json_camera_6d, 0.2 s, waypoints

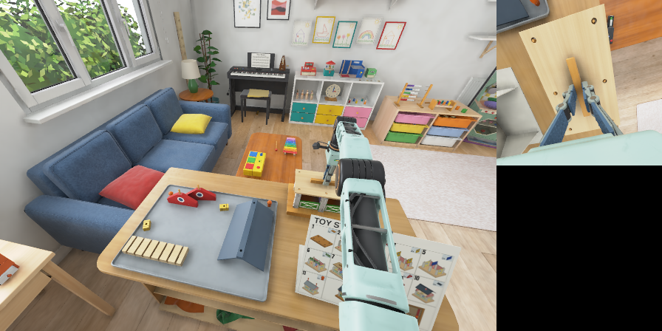R 362 66 921, 1 77 64, 21 -63 75, 15. Base. Camera 810, 0 -77 -63
{"arm": {"position": [0.362, 0.066, 0.921], "rotation": [-0.978, -0.125, 0.164, 0.206, -0.630, 0.749], "gripper": 0.015}, "base": [0.000, 0.000, 0.000]}

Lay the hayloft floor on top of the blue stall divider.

{"arm": {"position": [0.362, 0.069, 0.923], "rotation": [-0.978, -0.125, 0.164, 0.207, -0.631, 0.748], "gripper": 0.008}, "base": [0.000, 0.000, 0.000]}
